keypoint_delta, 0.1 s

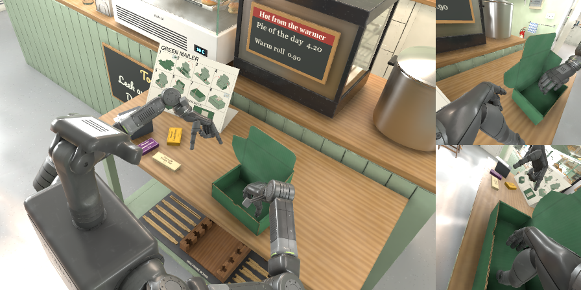R 172 1038 760, 0 100 0, -40 0 92, 57, tips 15 11 124, 21 82 125, 4 83 125, -13 84 122, -27 86 109. L 0 932 964, 18 77 -61, -92 -8 -38, 71, tips 15 12 123, 15 -105 124, 6 -44 74, -10 -40 66, -21 -39 60. Base. Camera 1896, 3 70 72, 100 -5 0

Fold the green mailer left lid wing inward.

R500538499503499496500499505t500500500i500500500m500500500r500500500l500500500 L531503524506498498496499498t500500500i500500500m500500500r500500500l500500500 B500500500
